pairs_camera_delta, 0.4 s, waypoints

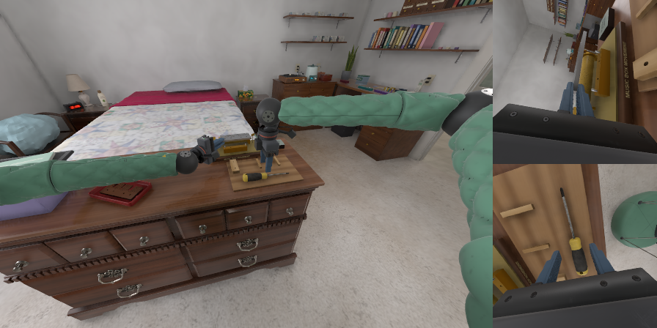R 76 1 653, 0 81 58, 22 57 -79, 54. L -115 -104 755, 52 -47 72, 1 84 55, 8. Base. Head -6 35. Camera 462, 0 -81 -58

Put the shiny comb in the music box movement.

R: position x=+0 y=-1 z=+0 rotation rx=+0.3 ry=-0.5 rz=+0.0 | L: position x=-4 y=+17 z=+21 rotation rx=+0.2 ry=+0.0 rz=-0.5 grip=-8 | base forward=+0 left=+1 turn_left=+0.0 | head pan=+0.5 tilt=-0.2
